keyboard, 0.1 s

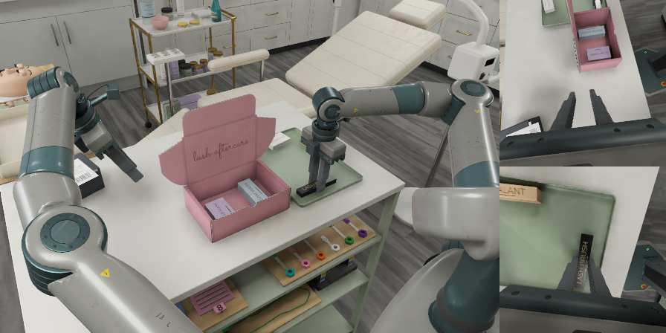R 200 719 866, 0 100 0, 53 0 -85, 25. L -269 560 721, 36 91 23, 54 0 -84, 34. Base. Camera 1597, 0 60 80, 100 -1 0

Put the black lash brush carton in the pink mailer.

R> r17 x10
